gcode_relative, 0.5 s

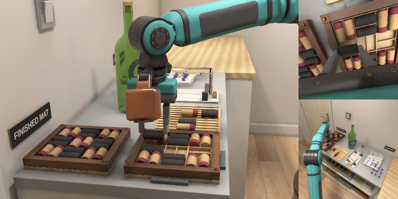R 643 682 72, 0 0 -100, -98 -21 0, 49. Camera 338 1398 405, 38 -87 -32, -92 -39 -3

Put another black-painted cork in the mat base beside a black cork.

G91 G1 X1.0 Y-0.7 Z-25.2 A0.0 B0.0 C0.0 S39.2
